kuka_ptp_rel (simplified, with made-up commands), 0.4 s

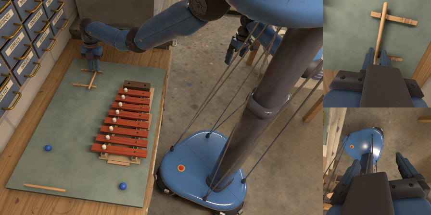R joints 4 -40 142 0 -102 1, 195 -223 127, 0 0 -100, -7 -100 0, 94. L joints 13 39 43 -8 -87 122, 605 371 66, -12 12 -99, 72 70 0, 20. Torso joints 770. Base. Camera -307 695 930, 46 -41 -79, -62 -79 4

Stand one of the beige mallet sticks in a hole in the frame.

R: PTP_REL {A1 -0.01, A2 -0.09, A3 0.05, A4 0.00, A5 0.06, A6 0.01}
L: PTP_REL {A1 0.26, A2 1.60, A3 -5.82, A4 -0.05, A5 4.15, A6 0.61}
